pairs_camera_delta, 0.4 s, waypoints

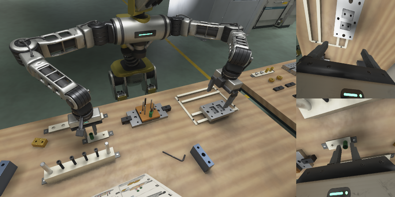R -243 146 649, -8 71 70, -91 23 -33, 28. L 319 -7 711, -8 71 70, 39 67 -64, 104. Base. Camera 627, 8 -71 -70

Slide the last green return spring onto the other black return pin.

R: position x=+0 y=+8 z=+8 rotation rx=+0.1 ry=-0.1 rz=+0.1 | L: position x=-1 y=+0 z=+0 rotation rx=+0.1 ry=-0.3 rz=+0.0 | base forward=+0 left=+0 turn_left=+0.0
